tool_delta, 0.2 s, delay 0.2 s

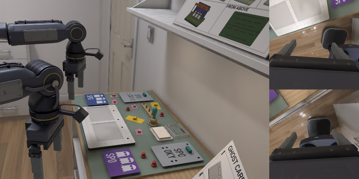R -186 432 536, 0 100 0, -9 0 -100, 110. L -196 402 918, 0 100 0, -8 0 -100, 110. Base. Camera 626, 3 39 92, 100 -7 0

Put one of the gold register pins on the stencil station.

R500498501500500500500 L501499501500500500500 B516561536
